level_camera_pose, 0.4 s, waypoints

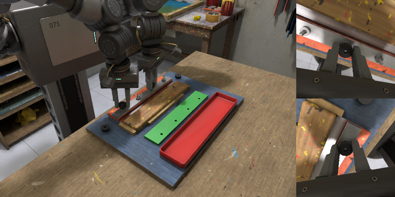R -90 443 581, 0 100 0, -100 0 -1, 25. L 5 443 696, 0 100 0, -48 0 -87, 24. Camera 507, -1 59 81, 100 2 0
R477611395500600500400500499025 L501611424500600500452500413024

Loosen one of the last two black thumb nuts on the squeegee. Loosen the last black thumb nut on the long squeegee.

R477611395500600500445500417000 L501611424500600500544500410000
